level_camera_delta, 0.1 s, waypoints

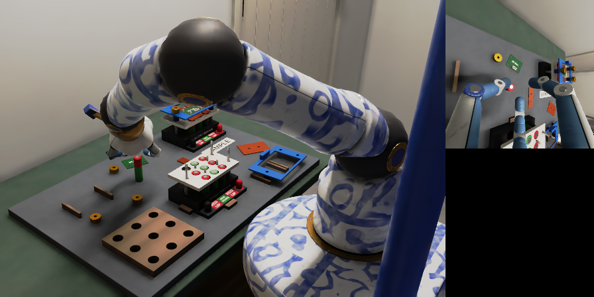R -183 516 941, -7 67 74, 83 -38 42, 36, tips 0 -26 146, 23 13 146, -23 13 146. Base. Camera 630, 1 48 88, 100 -2 0

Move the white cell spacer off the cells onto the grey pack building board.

R499498500485500498501t500500500i500500500m500500500 B501500500
